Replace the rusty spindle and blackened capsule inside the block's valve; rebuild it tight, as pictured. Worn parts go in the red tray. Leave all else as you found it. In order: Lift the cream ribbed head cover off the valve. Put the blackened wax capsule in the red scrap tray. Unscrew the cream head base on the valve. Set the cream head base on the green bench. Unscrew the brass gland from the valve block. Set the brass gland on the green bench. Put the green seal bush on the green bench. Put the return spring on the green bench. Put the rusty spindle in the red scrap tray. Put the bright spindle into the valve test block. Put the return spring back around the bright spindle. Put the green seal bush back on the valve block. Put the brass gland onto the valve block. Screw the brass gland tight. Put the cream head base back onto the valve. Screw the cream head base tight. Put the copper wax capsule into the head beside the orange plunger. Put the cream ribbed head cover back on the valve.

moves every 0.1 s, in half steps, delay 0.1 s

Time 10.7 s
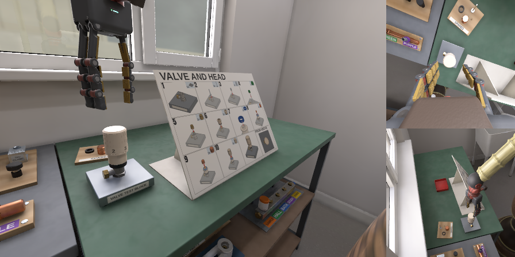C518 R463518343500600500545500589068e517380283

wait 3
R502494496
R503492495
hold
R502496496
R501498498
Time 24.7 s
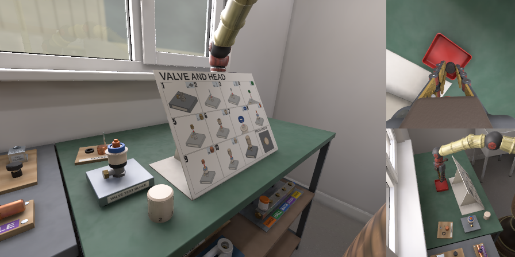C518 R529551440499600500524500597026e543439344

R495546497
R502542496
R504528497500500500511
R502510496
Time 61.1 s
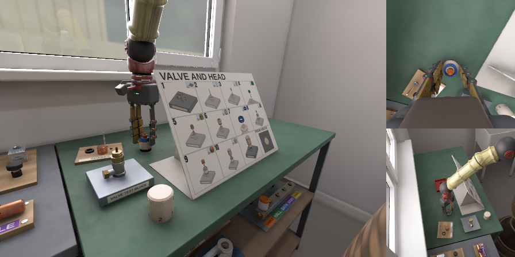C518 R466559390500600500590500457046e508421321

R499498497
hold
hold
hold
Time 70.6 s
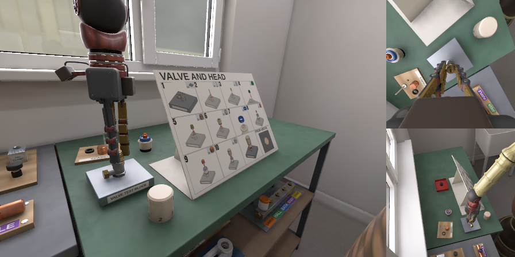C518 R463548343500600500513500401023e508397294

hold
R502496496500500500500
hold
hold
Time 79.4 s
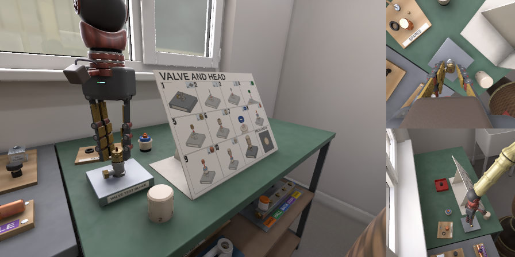C518 R463548343500600500599500487033e507396294

R501496498502610501500
R501496498502610501500
R501496498500610500500
R502498496500604500477
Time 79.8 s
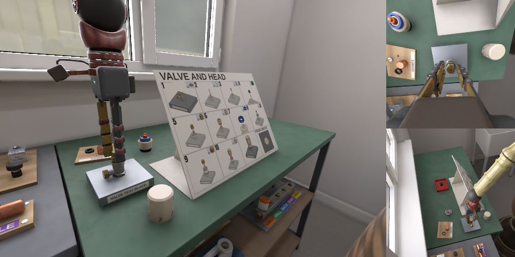C518 R463548343500600500554500416033e508396294

R501496498500572500500
R501496498500536500500
R501496498500512500500
hold
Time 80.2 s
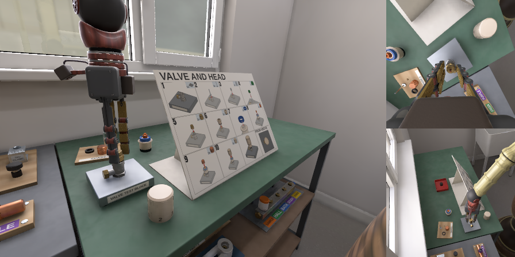C518 R463548342500600500513500401032e507396294

hold
hold
hold
hold
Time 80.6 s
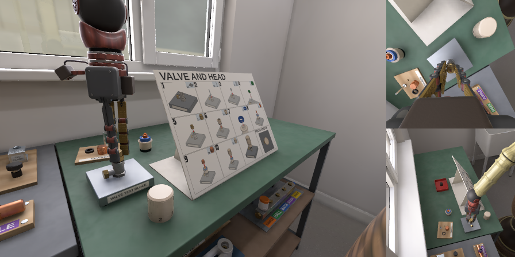C518 R463548343500600500513500401023e507397294

R502496496500484500500
R502498496500464500500
R502498496500434500500
R502496496500410500500
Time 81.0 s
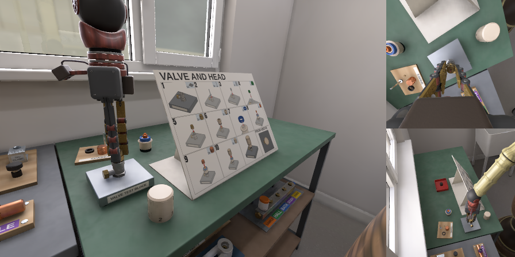C518 R463548343500600500529500404023e507397294

R502496496500396500500
R501496498500394500500
R501496498499394502500
R501496498499394502500
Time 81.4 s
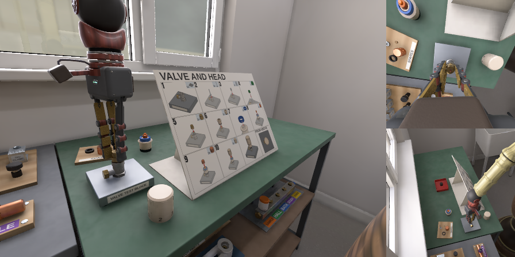C518 R463548342500600500585500447023e507396294

R501496498500392500500
R501496498500392500500
R501496498500394500500
R501496498500394500500
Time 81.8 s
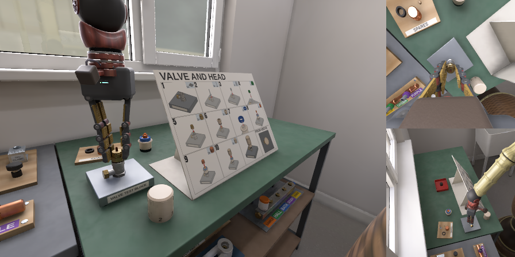C518 R463548342500600500600500510023e507397294

R501496498500392500500
R501496498500392500500
R501496498500392500500
R501496498499394502500
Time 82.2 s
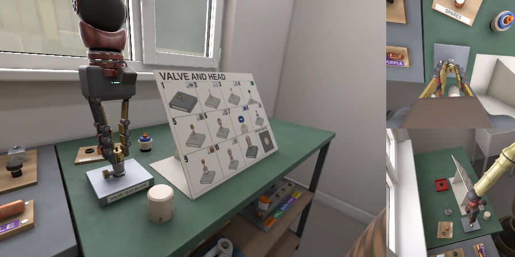C518 R463548342500600500559500581023e507397294

R501496498499394502500
R501496498500400500510
R501496498500434500500
R501496498500472500500
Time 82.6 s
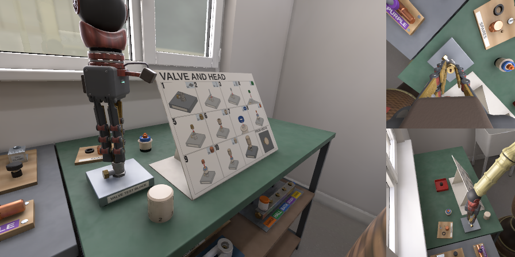C518 R463548343500600500492500600023e508396294

hold
hold
hold
hold
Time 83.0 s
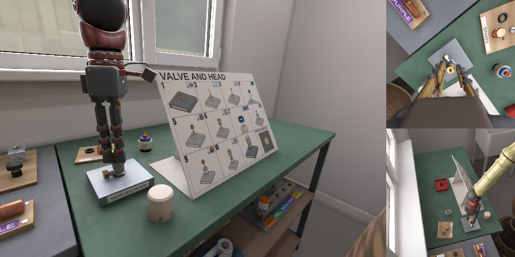C518 R463548343500600500487500599033e508396294

hold
R502498496500508500500
R502498496500544500500
R501496498500582500500
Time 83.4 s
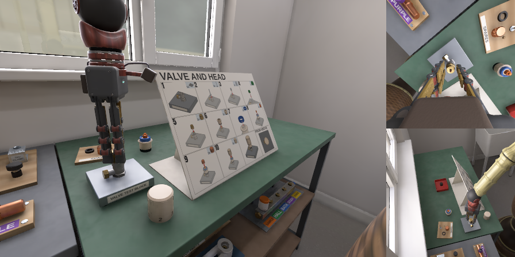C518 R463548342500600500491500600033e508396294

R501496498500606500500
R501496498500610500500
R501498498500610500500
R501496498500610500500
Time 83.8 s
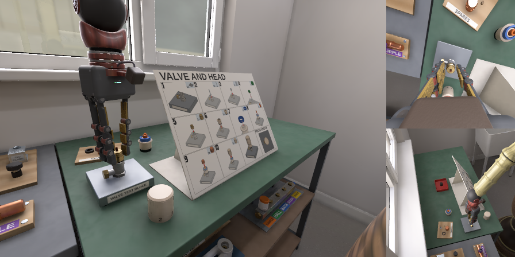C518 R463548342500600500551500586033e508397294

R501496498500610500500
R501496498500610500500
R501496498500610500500
R502498496500612500500
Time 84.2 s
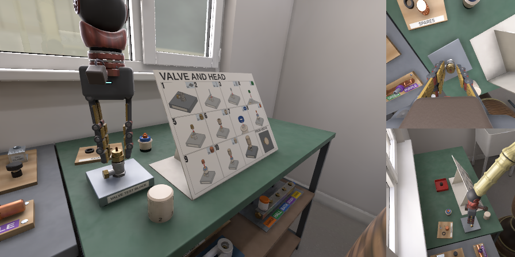C518 R463548343500600500599500516033e508397294

R502496496500612500500
R502496496501610498500
R501496498501610498500
R501498498500610500500
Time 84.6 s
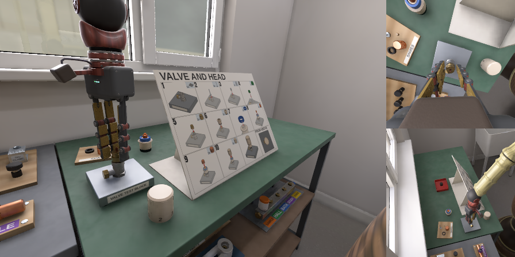C518 R463548342500600500582500443033e508396294

R501498498502610501500
R501496498502604501477
R501496498500572500500
R501496498500536500500
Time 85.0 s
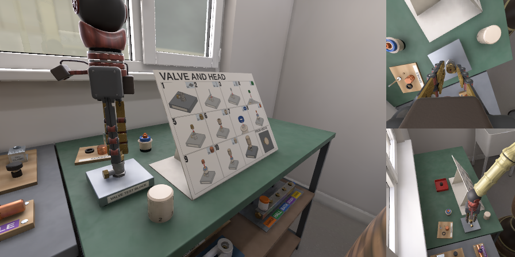C518 R463548342500600500522500402033e508397293

R501496498500512500500
hold
hold
hold
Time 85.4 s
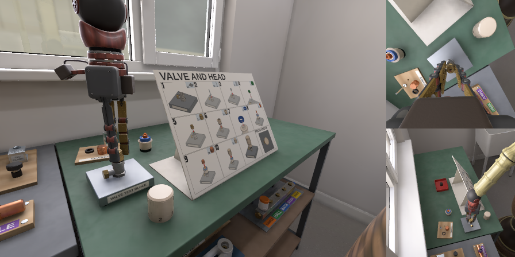C518 R463548343500600500513500401024e508397294

hold
hold
R502498496500484500500
R502498496500464500500
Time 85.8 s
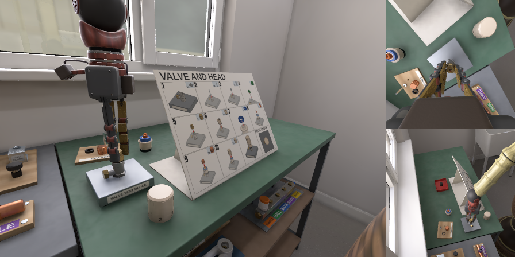C518 R463548343500600500513500401023e508397294

R502498496500434500500
R502498496500410500500
R502498496500396500500
R501498498500394500500
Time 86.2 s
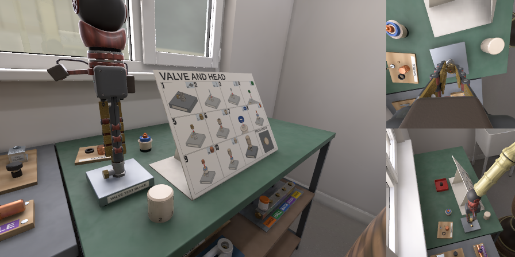C518 R463548342500600500559500420023e508397294

R503498499500394500500
R501498498500394500500
R501498498500392500500
R501498498500392500500
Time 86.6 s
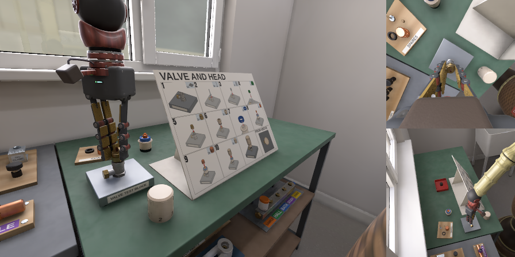C518 R463548342500600500598500481023e508397293

R501498498500394500500
R501498498500394500500
R501498498500392500500
R501498498500392500500
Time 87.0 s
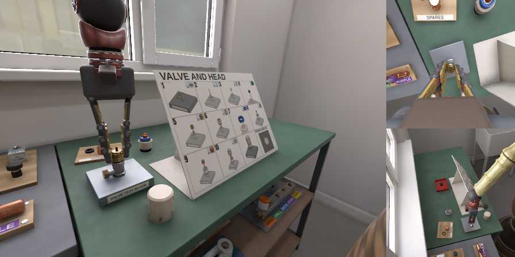C518 R463548342500600500589500545023e508396293

R501498498500392500500
R501498498500394500500
R501498498500394500500
R501498498500400500510
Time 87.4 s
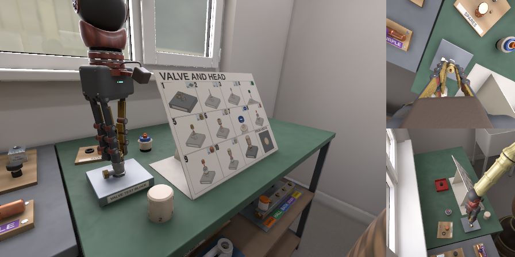C518 R463548343500600500526500597023e508396293

R501498498500434500500
R501498498500472500500
hold
hold
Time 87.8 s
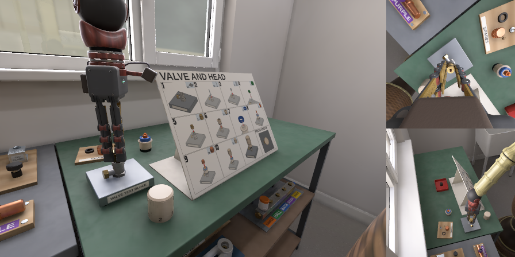C518 R463548342500600500486500599025e508396293

hold
R501494498500508500500
R501496498500544500500
R501496498500584500500
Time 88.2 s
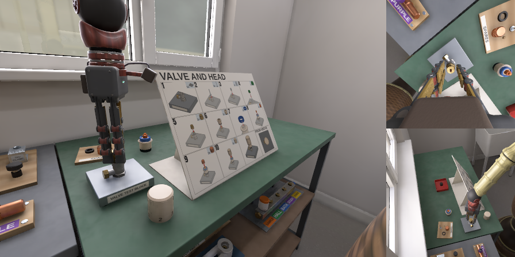C518 R463548342500600500488500599033e508397293

R501496498500606500500
R501496498500610500500
R501496498500610500500
R501498498500610500500
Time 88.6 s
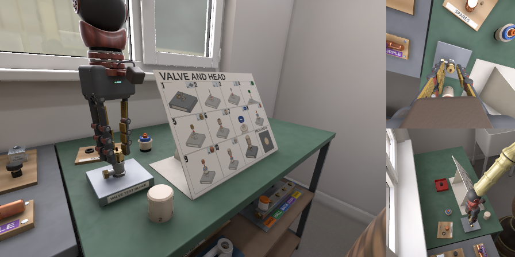C518 R463548343500600500559500580033e508397293

R501496498500610500500
R501496498500610500500
R501496498500610500500
R502498496500610500500
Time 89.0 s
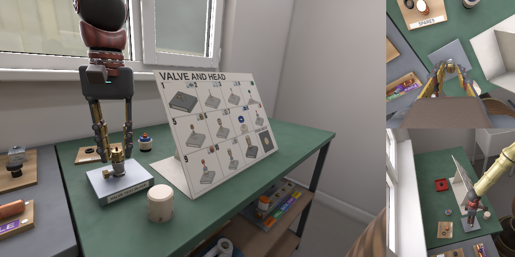C518 R463548343500600500597500526033e508397294

R502498496500612500500
R501496498500612500500
R501496498500610500500
R501496498500610500500
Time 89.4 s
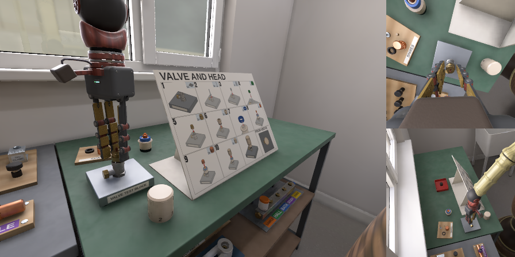C518 R463548343500600500582500442033e508397294

R501496498501610498500
R501496498501604498477
R501496498500572500500
R502498496502536501500
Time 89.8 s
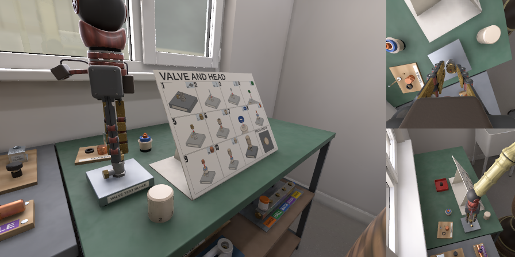C518 R463548343500600500522500402033e508397294

R501496498502512501500
hold
R501496498
hold
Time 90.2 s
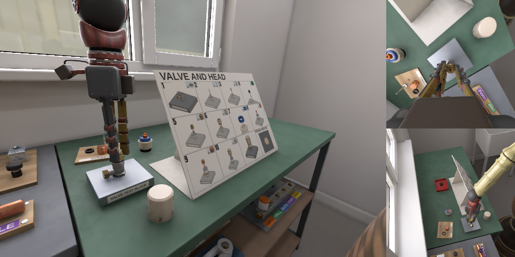C518 R463548343500600500512500401023e508397293

hold
hold
hold
R502496496500484500500
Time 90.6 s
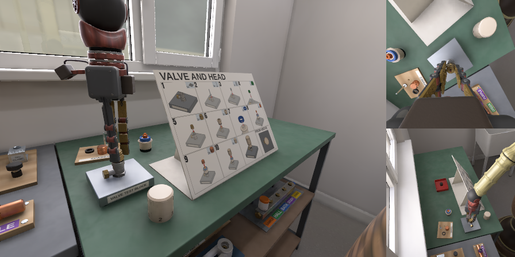C518 R463548343500600500513500401023e508396293

R502498496500464500500
R502498496500432500500
R502496496500404500500
R501496498500390500500
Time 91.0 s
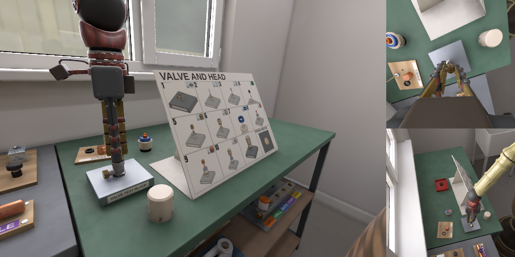C518 R463548343500600500545500410023e508396293

R501496498500386500500
R501496498500386500500
R501496498500386500500
R501496498500386500500
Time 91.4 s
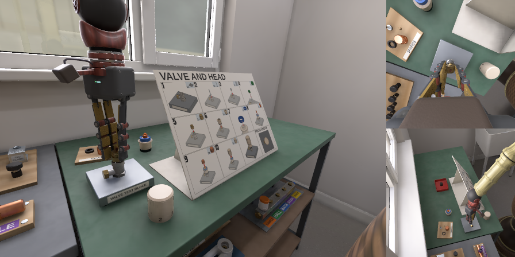C518 R463548343500600500595500469023e508396293

R501496498500386500500
R501496498500386500500
R501496498500386500500
R501496498500386500500
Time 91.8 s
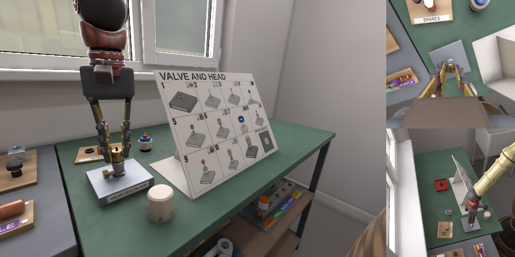C518 R463548343500600500589500546023e508397293

R501496498500386500500
R501496498500386500500
R501496498500394500500
R501492498500432500500
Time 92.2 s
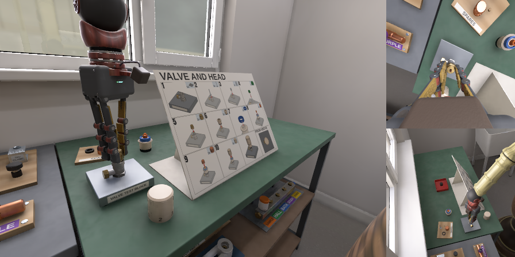C518 R463548343500600500538500592023e508397293

R501490498500472500500
Re488490507
R502494496
hold
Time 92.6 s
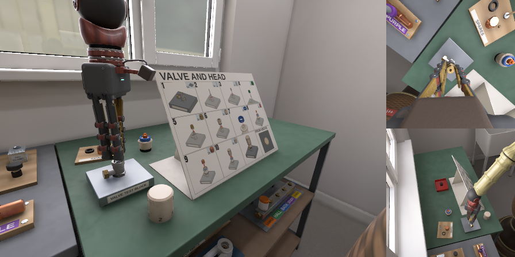C518 R463547343500600500508500600023e508396293

hold
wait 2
R501484498
R501470498
R501452498
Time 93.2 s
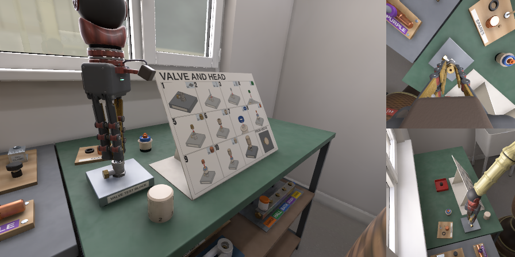C518 R463546342500600500508500600023e508395293

R503444499
R500444513
R501452531
R505470564
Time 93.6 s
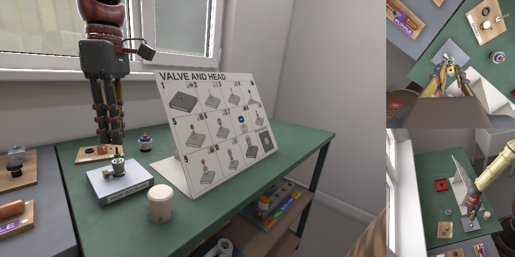C518 R463536343500600500508500600023e511390290

R510484591
R523498606
R528502609
R537506604
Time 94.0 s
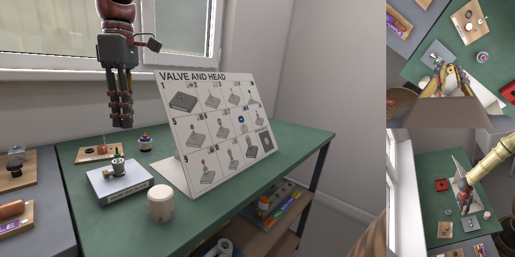C518 R464533360500600499509501600023e512393298

R539510600
R539518599
R540528597
R541540590
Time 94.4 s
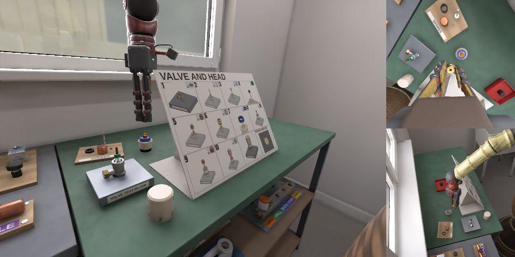C518 R472536381500600499508501600023e515402310

R540552583
R534564567
R526572552
R518580531
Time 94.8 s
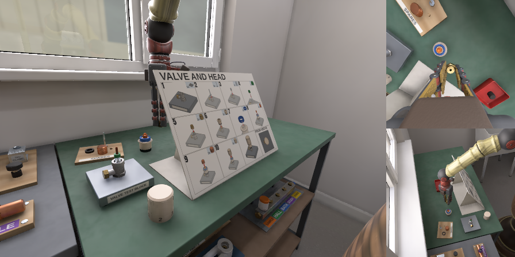C518 R479546399500600499508501600023e517415323

R510578516
R505558504
R501532498502500501511
R500512496502500501500
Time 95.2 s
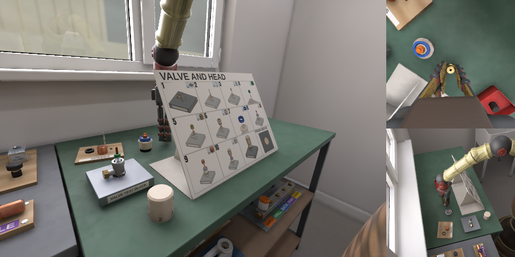C518 R482562405500600499508501600023e517427329

hold
hold
hold
hold
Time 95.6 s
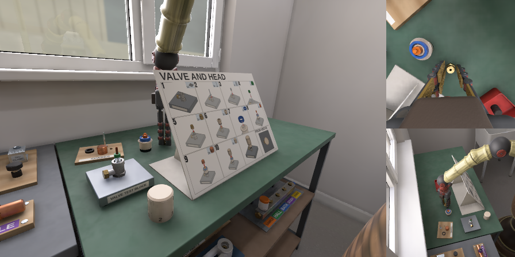C518 R482564404500600500509500600034e516428330

hold
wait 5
R502468496
R500436496500500500496
R497404492
